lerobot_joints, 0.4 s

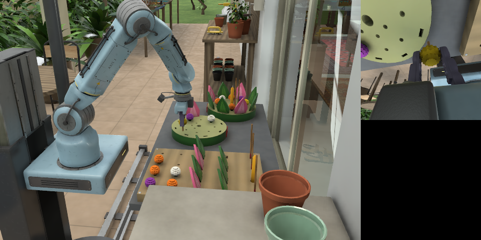R joints 3 32 44 122 -49 46 55, 419 213 75, 2 -1 -100, 0 -100 1, 31. Torso joints 485. Base. Camera 576 -1049 629, -12 91 -40, 99 13 -1
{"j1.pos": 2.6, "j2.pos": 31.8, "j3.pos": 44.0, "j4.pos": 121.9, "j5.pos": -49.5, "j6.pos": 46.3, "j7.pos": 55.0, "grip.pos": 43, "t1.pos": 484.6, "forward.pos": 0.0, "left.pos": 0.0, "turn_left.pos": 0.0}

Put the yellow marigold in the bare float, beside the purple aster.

{"j1.pos": -11.9, "j2.pos": 37.2, "j3.pos": 42.2, "j4.pos": 111.1, "j5.pos": -51.7, "j6.pos": 53.0, "j7.pos": 61.8, "grip.pos": 41, "t1.pos": 484.0, "forward.pos": 0.0, "left.pos": 0.1, "turn_left.pos": 0.0}
